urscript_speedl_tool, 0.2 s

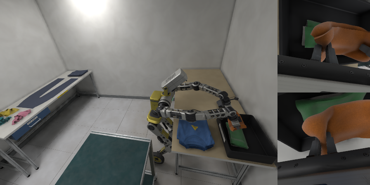R 713 929 756, 48 88 -2, 24 -11 97, 14. L 757 928 900, 38 84 -39, -41 -23 -88, 12. Base. Camera 1913, -7 54 84, 99 13 0

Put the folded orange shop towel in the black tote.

speedl(in_tool([0.011, -0.027, 0.082, 0.00, 0.03, 0.04]), a=5) # right
rq_move(234) # right
speedl(in_tool([-0.015, -0.006, 0.084, 0.01, 0.07, 0.02]), a=5) # left
rq_move(236) # left
set_base([0.000, 0.000, 0.00])
